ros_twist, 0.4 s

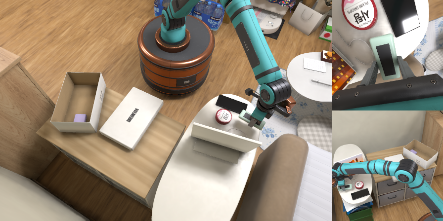R 607 702 704, 0 0 -100, -99 14 0, 49. Camera 1209 577 1580, -45 -24 -86, -48 88 0

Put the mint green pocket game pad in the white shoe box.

twist: {linear: {x: 0.005, y: -0.013, z: 0.002}, angular: {x: 0.00, y: -0.01, z: -0.01}}
gripper: {position: 0.039}
